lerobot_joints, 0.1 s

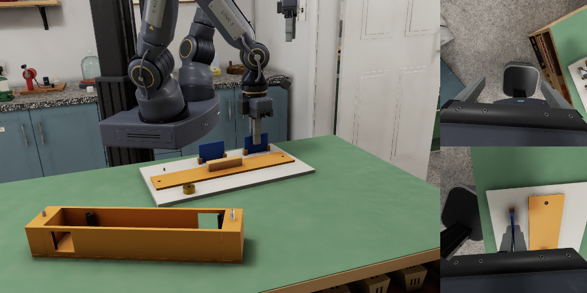R joints 3 25 -4 121 -32 36 -18, 375 -253 50, 0 0 -100, 61 -79 0, 3. L joints -27 18 -3 89 -18 82 28, 428 125 292, 0 0 -100, 0 -100 0, 110. Torso joints 471. Base. Camera 560 -1198 379, -27 90 -34, 96 27 -5
{"right_j1.pos": 2.9, "right_j2.pos": 24.9, "right_j3.pos": -4.4, "right_j4.pos": 121.3, "right_j5.pos": -32.4, "right_j6.pos": 35.7, "right_j7.pos": -17.6, "right_grip.pos": 3, "left_j1.pos": -26.7, "left_j2.pos": 17.8, "left_j3.pos": -3.0, "left_j4.pos": 89.2, "left_j5.pos": -17.5, "left_j6.pos": 81.8, "left_j7.pos": 27.5, "left_grip.pos": 100, "t1.pos": 470.9, "forward.pos": 0.0, "left.pos": 0.0, "turn_left.pos": 0.0}

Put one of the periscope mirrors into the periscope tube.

{"right_j1.pos": 2.8, "right_j2.pos": 23.4, "right_j3.pos": -3.9, "right_j4.pos": 121.4, "right_j5.pos": -31.7, "right_j6.pos": 36.9, "right_j7.pos": -18.0, "right_grip.pos": 0, "left_j1.pos": -26.7, "left_j2.pos": 17.8, "left_j3.pos": -3.0, "left_j4.pos": 89.2, "left_j5.pos": -17.5, "left_j6.pos": 81.7, "left_j7.pos": 27.5, "left_grip.pos": 100, "t1.pos": 470.9, "forward.pos": 0.1, "left.pos": 0.1, "turn_left.pos": 0.0}
